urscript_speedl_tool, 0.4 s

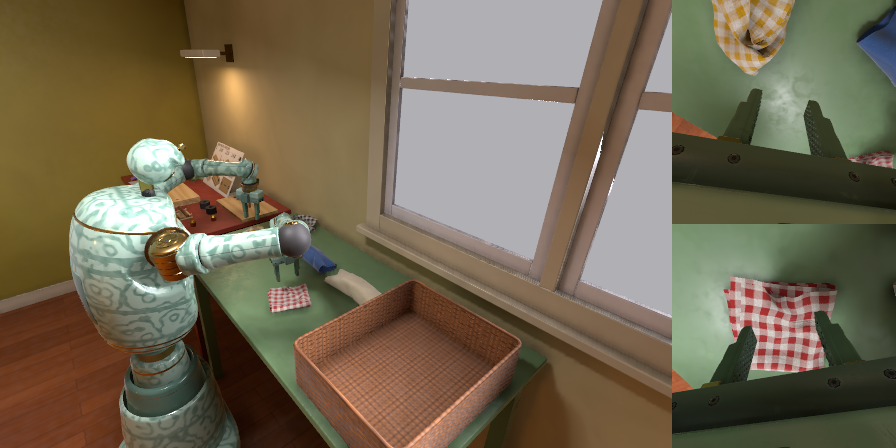R -181 736 1120, 0 100 8, 89 -4 46, 62. L -372 645 1448, -2 100 -1, 93 1 -38, 45. Base. Camera 819, 0 43 90, 100 0 0

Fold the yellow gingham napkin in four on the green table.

speedl(in_tool([0.042, -0.041, -0.050, 0.10, 0.60, 0.01]), a=5) # right
rq_move(125) # right
speedl(in_tool([0.077, -0.008, 0.012, 0.05, -0.16, 0.66]), a=5) # left
rq_move(150) # left
set_base([0.000, 0.000, 0.000])
